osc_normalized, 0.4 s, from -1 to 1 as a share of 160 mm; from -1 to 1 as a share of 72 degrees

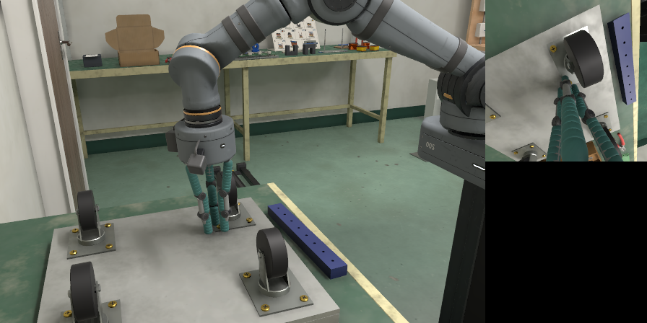R 609 -36 826, -6 -2 -100, -93 -36 7, 19. Base. Camera 754 651 1215, -26 -90 -36, -96 29 -2

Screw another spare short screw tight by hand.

[0.044, -0.078, 0.131, -0.004, 0.009, -0.007, 0.70, 0.000, 0.000, 0.000]
